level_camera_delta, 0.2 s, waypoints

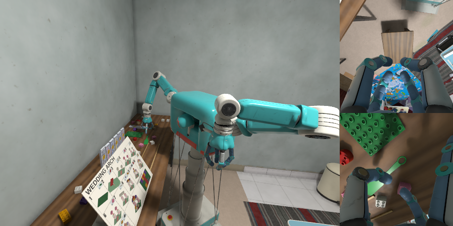R -189 637 1323, -1 100 -3, 100 1 3, 23, tips 0 -18 111, 93 0 111, 0 18 111, -91 0 113. L 181 351 468, 0 100 0, 13 0 99, 23, tips 0 18 123, 18 0 123, 0 -18 123, -18 0 123. Base. Camera 710, 1 33 94, 100 -3 0

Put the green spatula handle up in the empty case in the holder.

R499500500500500500501t500500500i502500498m500500500r496500496 L500500500500500500499t500500500i500500500m500500500r500500500 B500500500
